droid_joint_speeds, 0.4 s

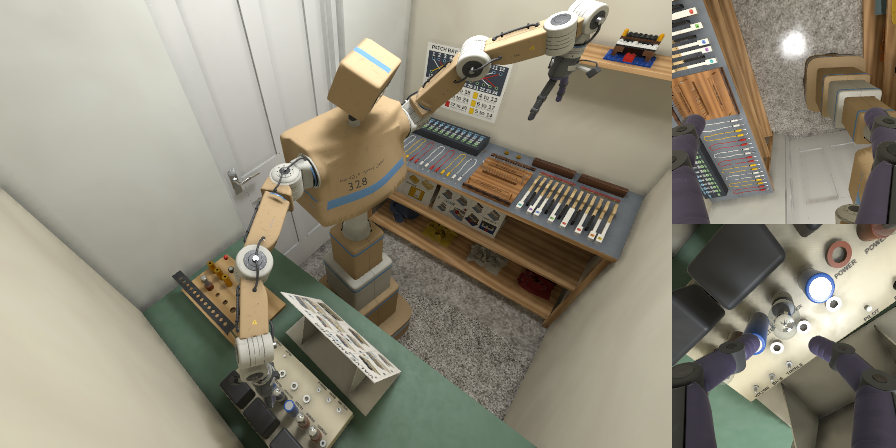R joints 84 55 -111 35 -74 19 -75, 361 -625 208, -3 1 -100, -84 54 3, 40, tips 0 -28 146, 0 28 147. L joints 148 2 146 45 -45 113 -163, 389 436 696, 0 0 -100, 0 -100 0, 126, tips 0 75 146, 0 -74 147. Torso joints 675. Base. Camera 740 -588 1227, -56 37 -74, 61 79 -7

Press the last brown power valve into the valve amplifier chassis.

[0.01, 0.98, 0.18, 1.46, 0.11, -0.49, 0.31, 0.69, 0.000, 0.000, 0.000, 0.000, 0.000, 0.000, -0.02, 0.01, -0.01, -0.03, 0.02, 0.01, 0.01, 0.00, 0.000, 0.000, 0.000, 0.000, 0.000, 0.000, -0.001, 0.000, 0.000, 0.000]
